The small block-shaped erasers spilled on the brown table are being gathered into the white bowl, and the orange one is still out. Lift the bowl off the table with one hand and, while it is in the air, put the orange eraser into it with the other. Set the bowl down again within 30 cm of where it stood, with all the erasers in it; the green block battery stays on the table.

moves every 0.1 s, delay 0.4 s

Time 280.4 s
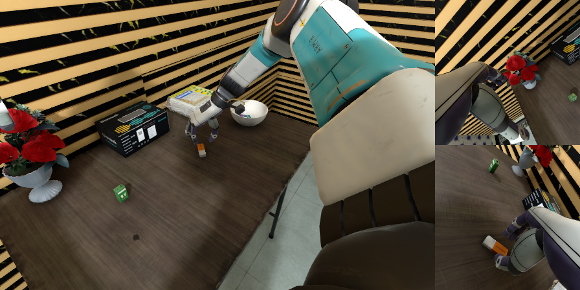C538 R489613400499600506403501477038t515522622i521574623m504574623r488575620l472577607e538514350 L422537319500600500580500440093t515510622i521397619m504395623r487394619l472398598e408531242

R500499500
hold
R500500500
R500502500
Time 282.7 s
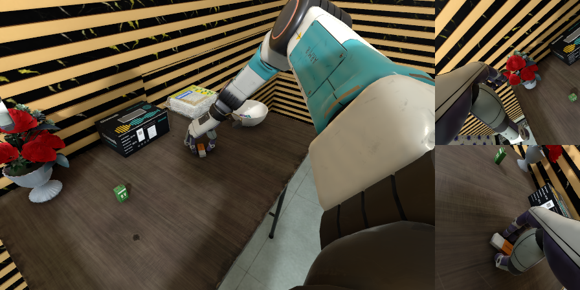C538 R487622400498599510403500477033t515523622i521572623m504572623r488572620l473573608e538520351 L422537319500600500580500440093t515510622i521397619m504395623r487394619l472398598e408531242

Rt506540477i499477492m500488495r501492497
Rt505537478
Rt505537479i499473491m501486495r501491497l500497500
Rt504536479i498472490r500494498
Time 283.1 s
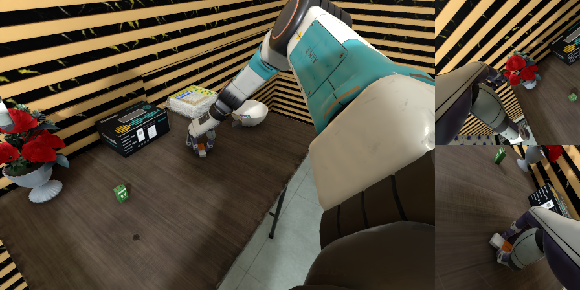C538 R487621400498599510403500477019t515531622i521564623m504565623r488563620l472565608e538520351 L422537319500600500580500440093t515510622i521397619m504395623r487394619l472398598e408531242

Rr500496499
Rt502535481i500473491m501488495r500499500
R500497499t501533482i496476492r500501500
R500487498t500532483i493478493m500489495
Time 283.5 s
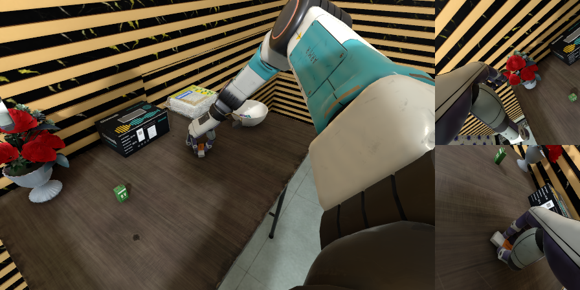C538 R487621400498599510403500477015t517535621i520566623m503564623r488560619l472562608e538520351 L422537319500600500580500440093t515510622i521397619m504395623r487394619l472398598e408531242

R499476492500499500500t501531484i493481494r500498499
R496473477500496500500t503528486i499481494m501489495r500500501
R493479463500493500500t503526488i499482494
R491489454500492500500t503525489i499482495
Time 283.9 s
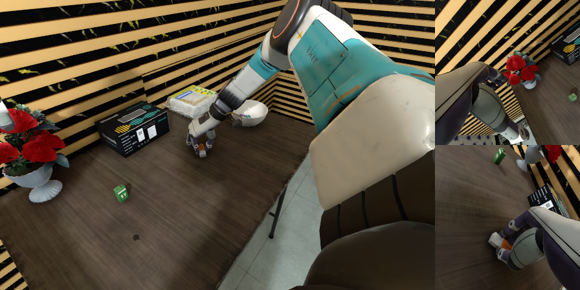C538 R487621400498599510403500477016t517533622i527563623m504564623r488559619l472560608e539519351 L422537319500600500580500440093t515510622i521397619m504395623r487394619l472398598e408532242

R490496450499491500500t503527487i499481494r500498499
R490499449499491500500t504529486i499479494m500488495
R491500450500491500500t504530485
R491499450500490500500t504531484i498478493m501487495
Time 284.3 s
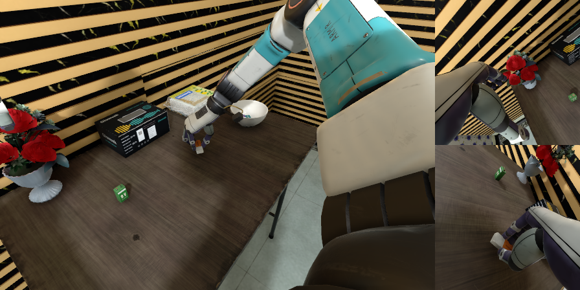C538 R485611390497599511404500472016t515533621i521564623m504565623r488559619l472560608e543508348 L422537319500600500580500440093t515510622i521397619m504395623r487394619l472398598e408531242

R490499449499490500500i498479493r500499500
R490499449499491500500t504530485m501488495
R490500450500491500500
R491501451500491500500
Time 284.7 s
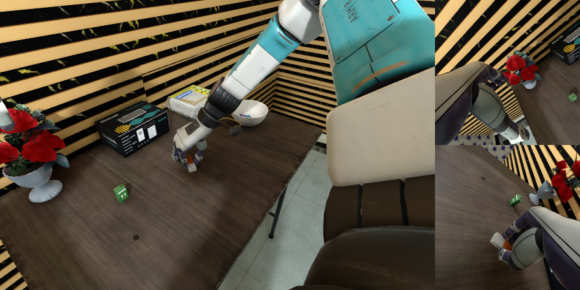C538 R481610368495599510409500459016t515533621i522564623m503564623r488558619l472560608e546501345 L422537319500600500580500440093t515510622i521397619m504395623r487394619l472398598e408531242

R492506456499492500500
R494516468499494500500
R496522481
R499522492
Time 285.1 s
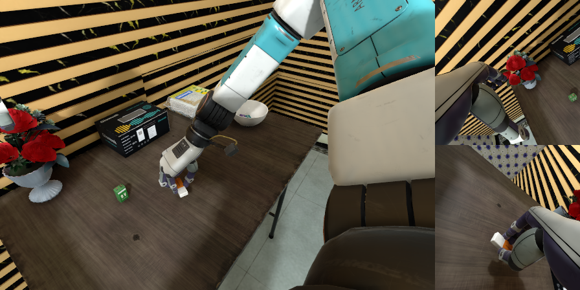C538 R476610345494599509416500446016t515533621i520564623m504564623r488558619l472560608e544498344 L422537319500600500580500440093t515510622i521397619m504395623r487394619l472398598e408531242

R500517498500499501500t502521491i500486496m500492496
R501509500t500505498i500497499m500498499
R501502500500500500500t500499500i500501500m500501500r500501500
Rl500501500
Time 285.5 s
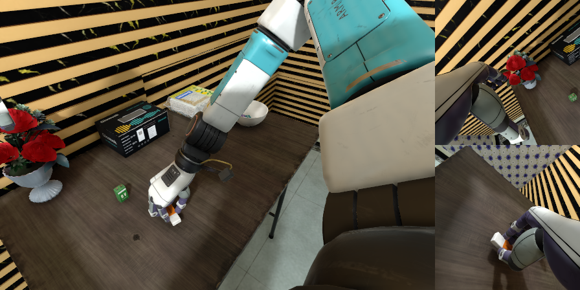C538 R474617330494599508421500439016t515533621i520564623m504564623r488558619l472560608e540502347 L422537319500600500580500440093t515510622i521397619m504395623r487394619l472398598e408531242

Rt499500500m500501500r500502500l500502500
Rt500500499i500501500m500501500r500503501l500502500
Rt500497500i500503500m500504500r500506501l500504500
Rt500492500i500508500m500507500r500510501l500510500
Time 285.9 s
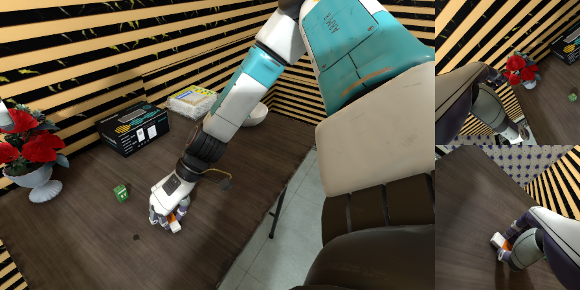C538 R473621330493599508421500438019t515532621i520566623m504565623r488557618l472560608e540507348 L422537319500600500580500440093t515510622i521397619m504395623r487394619l472398598e408531242

Ri500506500m500505500r500512501l501509500
Rt500496500i501503500r500513501
Ri501500500r500512500
R500499500i501499500r500503500l500502500
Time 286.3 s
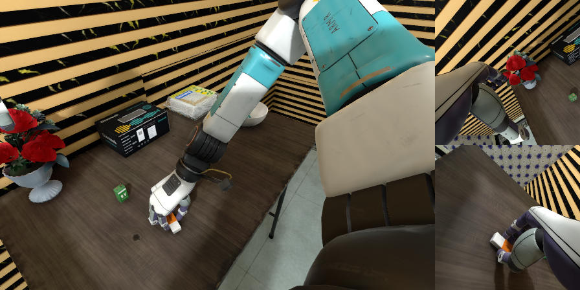C538 R474621330493599508421500438022t515530621i520568623m504567623r488559618l472563608e540507348 L422537319500600500580500440093t515510622i521397619m504395623r487394619l472398598e408532242

Ri500498500r500498500
hold
Rl500501500
hold
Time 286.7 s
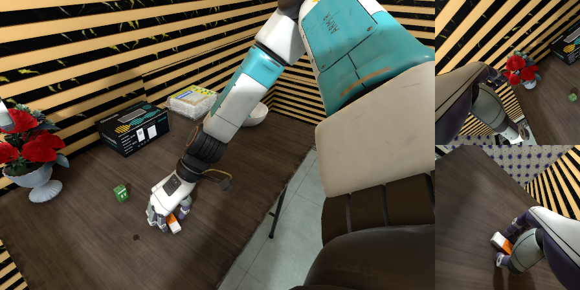C538 R474622330493599508421500438034t515524621i521573623m504572623r488574619l473571608e540507348 L422537319500600500580500440093t515510622i521397619m504395623r487394619l472398598e408531242

hold
R500489500 L505505500500504500500t500498500i500502501m500502500r500502500l500502501e497499496
R500477501t500498501i500502500m500502500r500502500l500502500 L509512501500509500500t500494500i500505502m500506500r500506500l500504502e493498491
R503466504500502501500l500503500 L513517501500513500500t500491500i500508502m500509500r500509500l500506503e490497487
R508462510500504502500t500498500i500502500 L515521502500516500500t500490500i500509503m500510500r500510500l500506503e490497487
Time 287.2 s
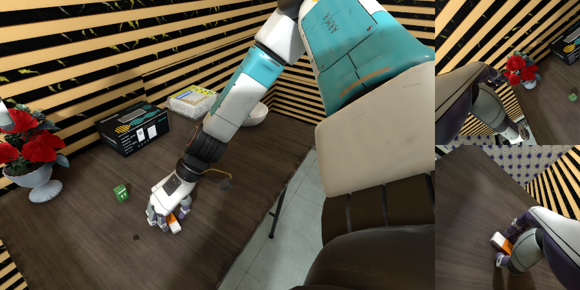C538 R474621330494599508421500438033t515524621i521572623m504572623r488573619l473573608e540507348 L422537319500600500580500440093t515510622i521397619m504395623r487394619l472398598e408531242

R516469521500508504500 L517522502500517500500t500490500i500509502m500511500r500510500e492499489
R523481531499512505500 L517522502500517500500t500489500i500507502m500511500r500510500l501505502e492500488
R527491534499513506500 L516521502500517499500t500490500i500508501m500511500r500511500l501506503e494501491
R528496535499514507500 L515521502500517499500t500492500i500509500m500511500r500511500l500506502e495507492
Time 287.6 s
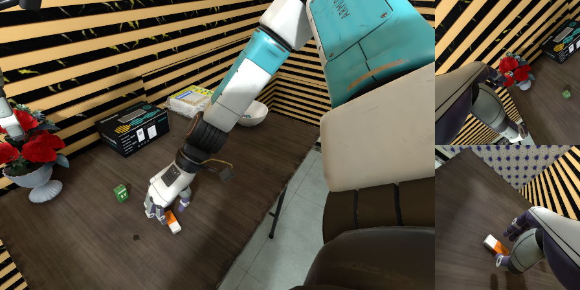C538 R474612331493599508420499439036t515522622i521573623m504574623r488574619l473575608e542499345 L426542320500600500572500431088t515504622i521402621m504401623r488401620l472402600e405531238

R527498534499514507500 L515521502501517499500t500494500i500510500m500511500r500511500l500507502
R526498534500514506500 L516520502501517500500t500495500i500510500m500505500r500504500l500508502
R526498533500515506500 L514520502500517500500t500495500i500505500m500504500r500504500
R526497533500515507500 L514520502500517500500t500494500i500504500l500505501
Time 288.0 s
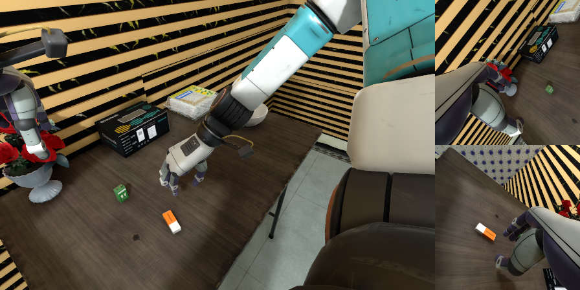C538 R483603343486599509412492453038t515521622i521574623m504574623r488574619l473576607e560495340 L433552321500600499551500414063t515491622i521412623m504415623r488414620l472409604e402530234

R526498532500514507500 L514520502500517500500t500495498i500506499m500505499l500505501
R525498532499514506500 L514519502500517499500t500504500i500501500m500501500
R525498532499514506500 L514519502500517499500t500502500
R525497532500514506500 L514520502501517500500t500499500
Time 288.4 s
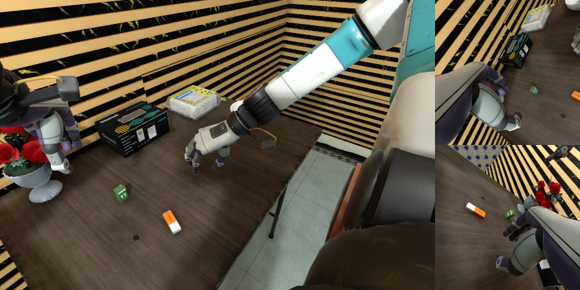C538 R494601358478597512405481474038t515521622i521574623m504574623r488574619l473576607e576502334 L440562322500600500526500404045t515484622i521424623m504424623r488423620l472419606e401537232

R525497531500514507500 L515520502501517500500t501484497i500507499m500503499
R524497531500514507500 L514519502500517500500t500499500i500501500m500499500
R524498532500515507500 L514519502500517500500t499501501i500499500m500499500
R525498532500515507500 L515520502500517500500
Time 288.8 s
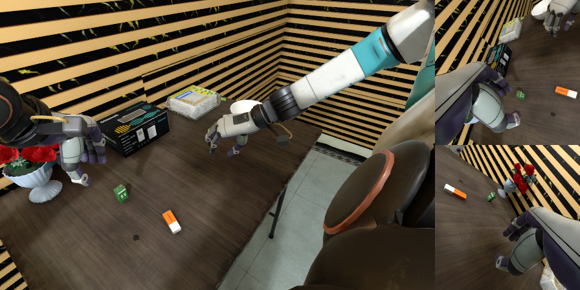C538 R506600373471594517404471495038t515521622i521574623m504574623r488574619l473576607e585506330 L446571323500600500500500400041t515483622i521426623m504427623r488425620l472423607e402543231

R525497532500514507500 L515520502500517500500i500498500
R525497532500514506500 L515520502500517499500
R525497532499514506500 L515521502500517499500e506509505
R525497533499514507500 L515521502500517500500
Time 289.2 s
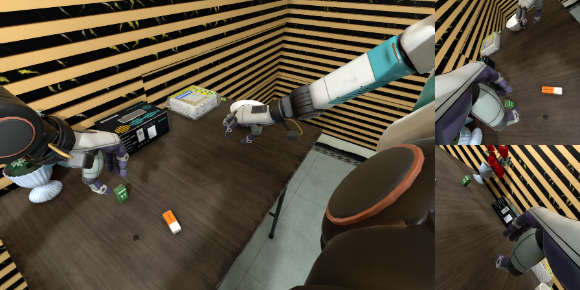C538 R516599388465591523410461516038t515521622i521574623m504574623r488574619l473576607e589510328 L452580324500600500473500404035t515477621i521428623m504427623r488425620l472423607e403549232

R526497534500515507500 L515521502500517500500
R526497534500515507500 L516522502500517500500
R525497533500514507500 L517522502500517500500
R524497532500513506500 L516521503500516500500
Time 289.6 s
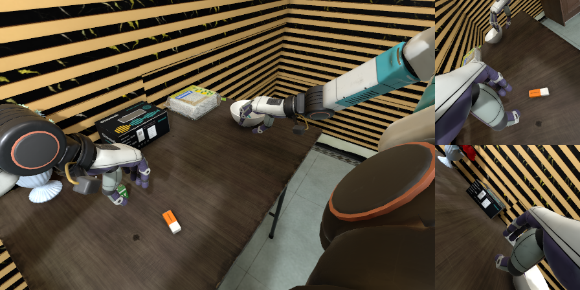C538 R527598403461587530420452535038t515521622i521574623m504574623r488574619l473576607e591514328 L459589325500600500449500414038t515479622i521426623m504426623r488425620l472423607e406554235

R519497525500510505500 L512518502500513500500
R513498517500507503500 L509512501501509500500
R507499508500504501500 L505505500
R502499502 L501501500500501500500
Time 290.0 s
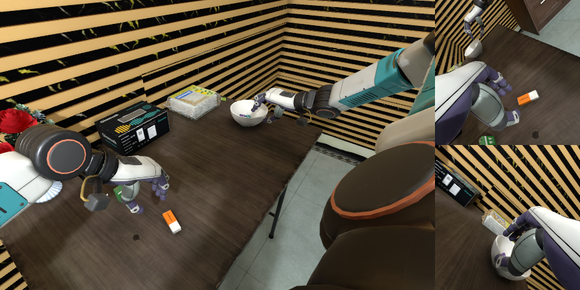C538 R539596418459583538435444552038t515521622i521574623m504574623r488574619l473576607e590519330 L466599326500600500428500431038t515479622i521426623m504426623r488425620l472423607e412559239

R500499500
R500499500501500500500
hold
hold
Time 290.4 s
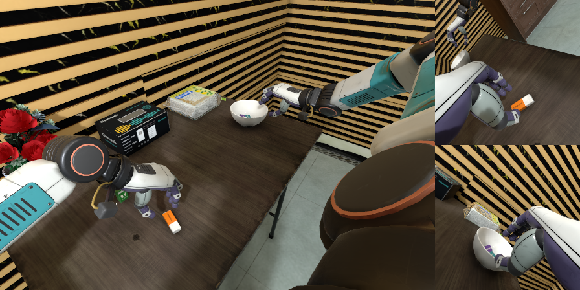C538 R545596427460581542445441559038t515521622i521574623m504574623r488574619l473576607e588523331 L471605327500600500419500442038t515479622i521426623m504426623r488425620l472423607e416562242

R497509502t500502500i500497500m500498500r500499500l500498500 L502508501
R494520506i500498500m501499500r500496500l500496500 L504518502500501500500
R493526508t501512498i500493499m501496499 L506524504e506503504
R493526508t500501500i500498500m500498500r500499500 L506524504500501500500e505498506
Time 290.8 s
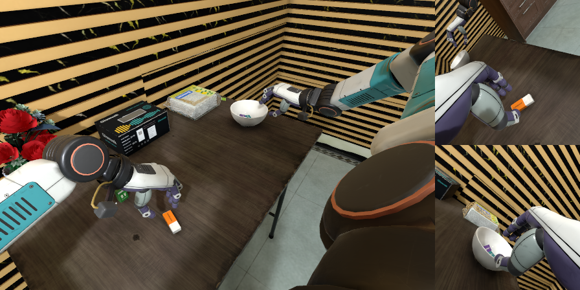C538 R545596427460581543445441559038t515521622i521574623m504574623r488574619l473576607e588523331 L470605327500600500418500442038t515479622i521426623m504426623r488425620l472423607e416562242

R493523507t500501500i500498500r500499500 L505520503e505502505
R494519506t501511497i500493499m500496499 L503517502500501500500
R497510503t500499501i500501500m500499500 L502509501
hold
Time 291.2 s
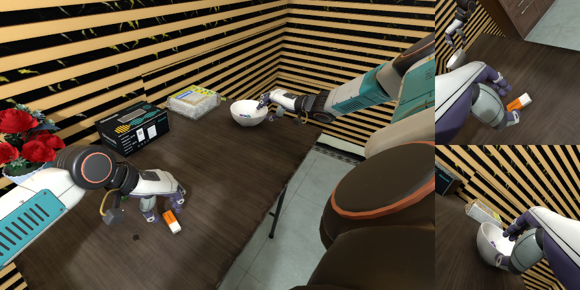C538 R543603429460581543445441559031t515525621i521570623m504572623r488571619l473573607e585529334 L472612328500600500418500443038t515479622i521426623m504426623r488425620l472423607e418564243

Rt499492502
Rt500497500
R500500500t500502500i500499500m500498500r500499500l500497500 L500500500
R500502500t500502500i500499500m500499500r500497500 L500502500
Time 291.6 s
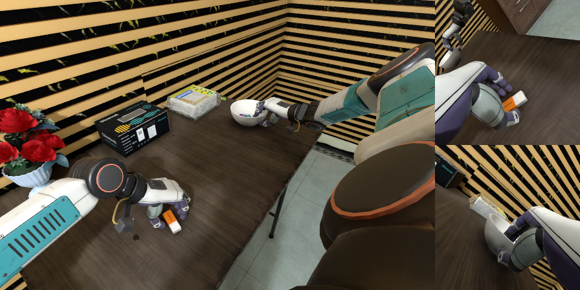C538 R541611432460581543445441559020t516532620i521565622m504569622r488570619l473572607e581537337 L474619329500600500417500444038t515479622i521426623m504426623r488425620l472423607e420565244

R499504501t501512497i500495499m500497499 L500504500
R498505502t500501500i500499500m500499500r500499500 L500505500
R499504502t500503499i500499500m500499500r500499500 L500505500
R499504501t499496501i500503500 L500505499
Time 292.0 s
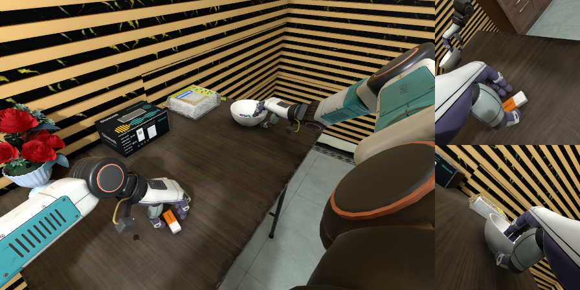C538 R541611432460581543445441559029t515526622i521570623m504569623r488570619l473572607e581537337 L474619329500600500417500444038t515479622i521426623m504426623r488425620l472423607e420565244

R499504501t500498500i500501500 L500504499
R500499500t501509497i500495499m500497499 L500500500
R501497499t502519493i500489498m500495498 Lt501501500
Rt502522491i500488497m500494498
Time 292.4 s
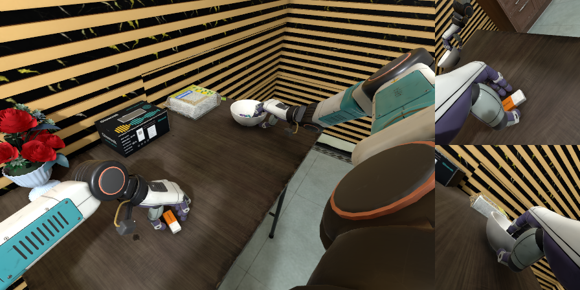C538 R540613432460581543445441559021t515531621i521567623m504567623r488568619l473570607e580539338 L474621330500600500417500444038t515479622i521426623m504426623r488425620l472423607e421566244

Rt502515494r500496500l500495500
Ri499492498m500497499r500495500l500494500
Rm500498500l500498500
Rt498490504i500509502m500504502r499500500l500501500 Lt500499500m500501500r500502500l500506501
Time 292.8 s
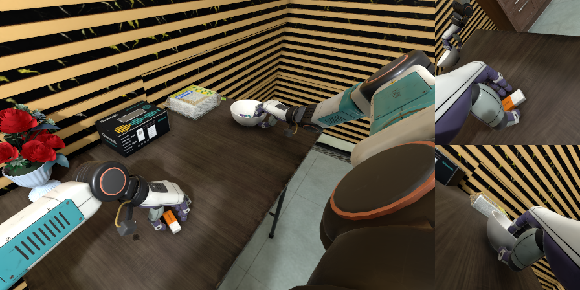C538 R540614433460581543445441559011t516538619i521563622m504565622r488567619l473570607e579539338 L474621330500600500417500444038t515479622i521426623m504426623r488425620l472423607e421566244

Rm500502503r500498500 L500499499t500496500i500503500m500504500r500505500l500510501
Rm500499502r500496500 Lt500492500i500507500m500507500r500508500
Lt500490500i500510500m500510500r500510500l501508500
Rm500495500r500495500 Lt500489500i500510499m500510500r500506500l500505500
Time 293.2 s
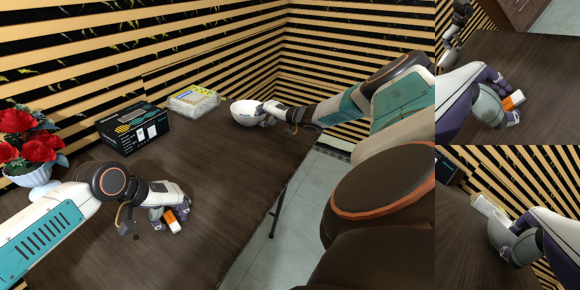C538 R540614432460581543445441559004t517542618i520560621m504560620r488563619l472566608e579539338 L474621330500600500417500444038t515479622i521426623m504426623r488425620l472423607e421566244

Ri500501500m500495500r500495500 Lt501494498i500503499m500502499r500505500l500502500
Rm500495500r500495500 Lt502479491i499509497m500505497r500503500l500501500
Rm500495500r500495500 Lt505465481i499518494m500509495
Rt501505499i500496499m500499499r500502500 Lt505463478i499523492m501512495r501508497
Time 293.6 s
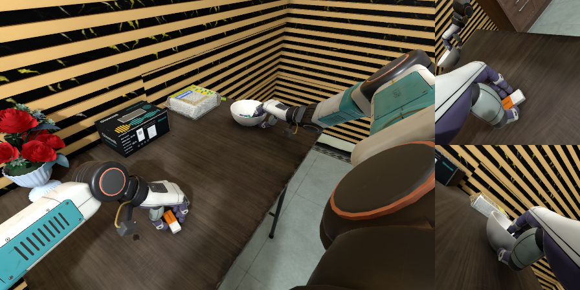C538 R540614433460581543445441559018t515532622i521569623m504560623r488559619l472567607e579539338 L474621329500600500417500444024t515472622i521433623m504433623r488433620l472434608e421566244

Rt503521492i500486497m500495497l500499500 Lt504465480i499524492m501513495r501509497
Rt505534482i499478494m501491495l500498500 Li499525492l500501500
Rt505534478i499479493m501489494r500496498 Li500526491r500506498
Rt504529482m501487493r501494498l500498500 Lt501466480i502527491
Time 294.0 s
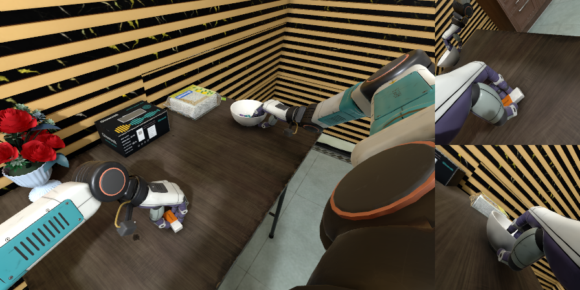C538 R540614433460581543445441559015t515532622i521570623m504554623r488554620l472567607e579539338 L474621329500600500417500444016t516466621i521434622m504436622r487437620l472437608e421566244

Rt504529482m500486493r501495498
hold
Rr500497499 Li493521493
Rm497486492l500499500 Lt502461478i492518494m500510496
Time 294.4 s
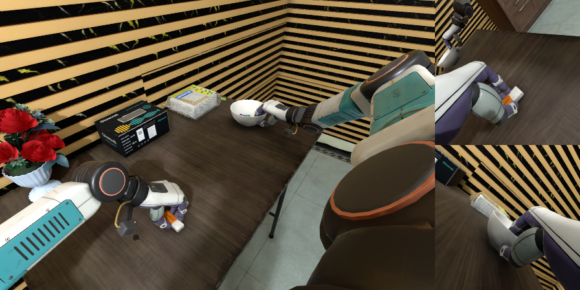C538 R540614432460581543445441559000t517543618i520559621m505553622r488556619l472566608e579539338 L474621329500600500417500444015t519465620i517434622m504437622r488441619l472438608e421566244

R500498499
R500491499 L500490500t502463479i497522492
R500481499 L500476500501499500500t501466481
R496472493500499500500 L499462502501496500500
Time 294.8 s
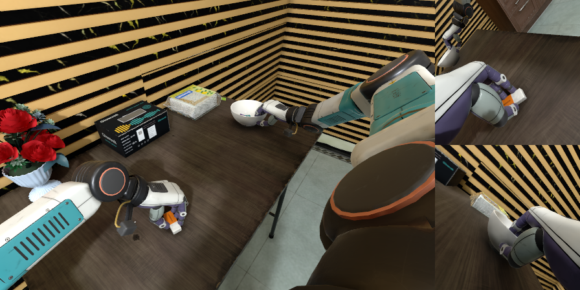C538 R540614433460581543445441559000t518542619i520558621m508553622r488554618l473565608e579539338 L474621329500600500417500444016t517469621i526438622m505438622r487438619l472438608e421566244

R491466484500497500500 L498453505502491499500t501467482e487472502
R485475474500494501500 L498455509503487498500e486466502
R480487466501492501500t502529482m500487493l500499500 L497462511503485497500e489472501
R476496461501491500500 L497470512503483497500
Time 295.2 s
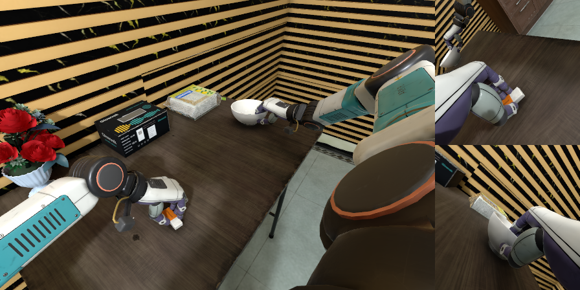C538 R540611432460581543445442559000t517543619i519559621m505552622r488553618l473564608e581536337 L474616329500600500417500444016t517466621i520435623m504437622r487439619l472438608e419564244

R476496460501490500500 L497474512504483497500
R476496460500490501500 L497477511504483497500t500467482m501511495r501504499
R476497461500490501500 L497480511504483498500
R476498460500490501500 L497480512504483498500
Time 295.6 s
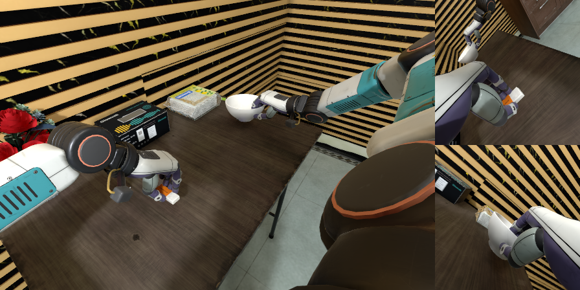C538 R533601421457581539440442555000t517543619i519559621m505552622r488553618l473564608e587525332 L473598334502600504429505430015t517466621i519435623m504437622r487440619l472438608e414552245

R476497460500490501500t501528482i501484494m500487492 L498480512504483497500
R476497460501490501500 L498483509503486498500e501490503
R476497461501491501500 L499488506502490499500e500488502
R475497461500491501500t501528483i500484495m502489494 L500493503502495499500t499467482r501506498e500492502
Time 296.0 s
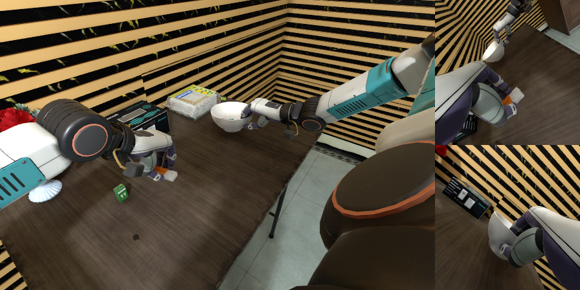C538 R522600404452582532432442546000t517542619i519559621m505552622r488553618l473564608e590519329 L471587339504599511451511414016t516466621i519435623m504437622r487439619l472438608e413547245

R475497460500490501500
R476497460500490501500
R476497460500490501500
R476497461500490501500
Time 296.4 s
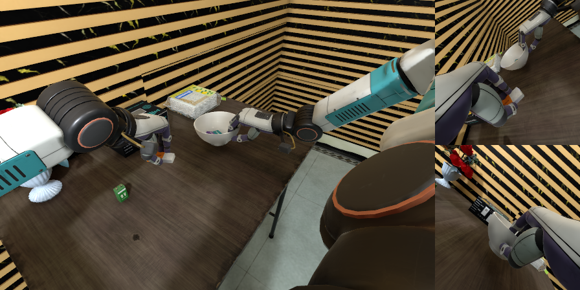C538 R511600386448581525427442536000t517542619i520559621m502551622r488553618l473564608e592516327 L470580344505599516470517406016t516466621i519435623m504437622r487439619l472438608e413542246

R476497461500491500500
R477497462501491500500
R478497464501491501500
R483497472500493501500
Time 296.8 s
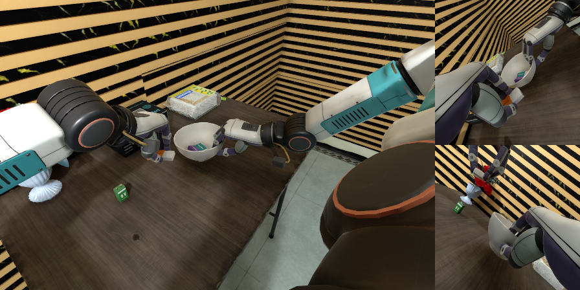C538 R500599368444581517423442525000t516542619i519559621m502551622r488553618l473564608e592516326 L470580344505598517472518406016t515467621i519435623m504437622r488439619l472438608e413542246

R489498481500496501500t500528483i501483493m503489493
R494498490500498501500
R498498496i500485494m502488493
Ri499487495l499498500
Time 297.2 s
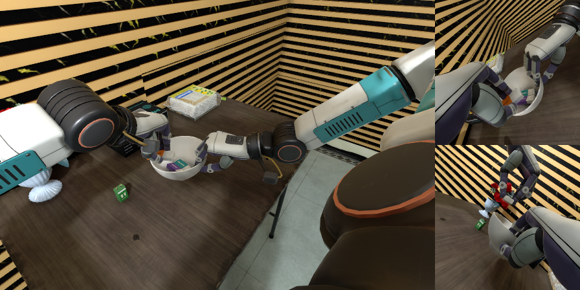C538 R490598351443582510419442513000t516542619i519559621m502551622r488553618l473564608e592517328 L470580344505598517471518406016t515467621i519435623m504437622r488439619l472438608e413542246

hold
hold
hold
Lt499467482i501523492
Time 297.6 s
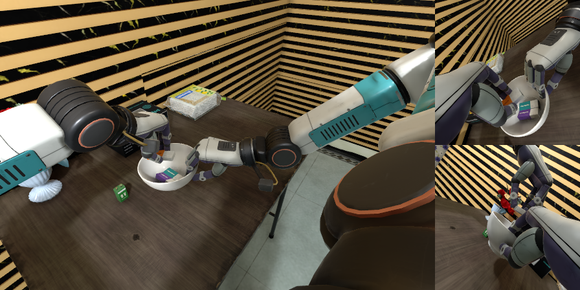C538 R486598345443582507419442510000t517542619i522558621m506552622r488553618l473565608e591519328 L470580344505598517471518406016t515467621i519435623m504437622r488439619l472438608e413542246

Rt499528484i499485495l500498500
R500498499501500502500
hold
hold
Ri500484494l500497500 L502506504499500500500
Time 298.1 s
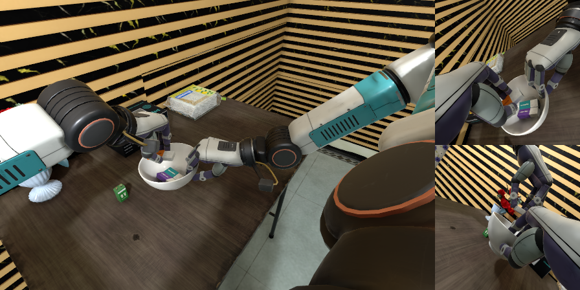C538 R486598345443582507419442510000t516542619i521559621m502551621r488553618l472564608e591519328 L470580344505598517471518406016t515467621i520435623m504437622r488439619l472438608e413542246

L503514510
R501499500 L504521512
Rr500499500l500495499 L504525510
L502524506
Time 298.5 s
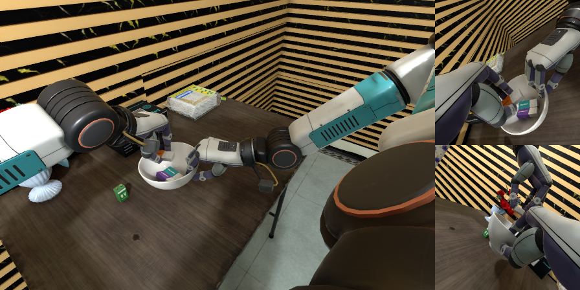C538 R486598345442581507420441510000t516541619i520559621m502551621r488553618l472564608e591519328 L470580344505598517471518406016t514467621i521436623m504437623r488438620l472438608e413542246

L501522502t500473488i500516495m500509496r500506498
Rm503488493r500502501l501500500 L500518500t500490497i500506499m500503499r500502499
L500514499t500500499i500499500m500499500r500499500
Rt499528484r500500499 L500507499t500500499i499499500l500499500
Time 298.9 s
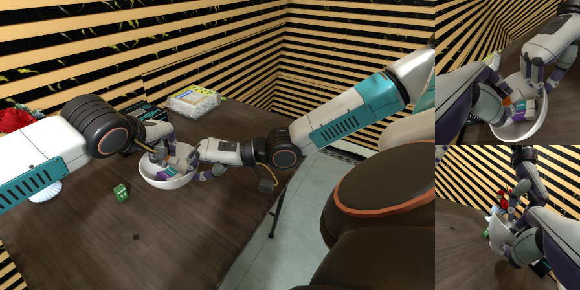C538 R486598345442581507420441510000t516541619i520559621m502551621r488552618l472562608e591519328 L472589349505599516471517406016t514467621i521436623m504436623r488438620l472438608e417546249

Rm500489493r500499499l500498500 Li499499500m500499500r500499500l500498500
Rr500498499 Lt499500500i500499500m500499500r500499500
Ri500485494r501497499l500497500 Lt500502500i500497500m500497500r500497500l500496500
Lt500507500i500493500m500494500r500493500l500493500
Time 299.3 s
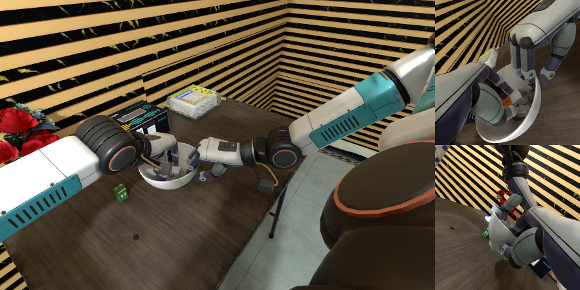C538 R486598345442581507420441510000t516541619i520558621m505551621r488554619l472563608e591519328 L472597350505599516471517406018t514469621i522435623m504436623r487437620l472438608e419552249

Rt498527484m499489494l500495499 Lm500495500l501492500
Rl501494499 L500498500t501504501i500497500m500498500
L500490500l500497500e499491502
Rt497527485l501499500 L501479500t501499501i500501500
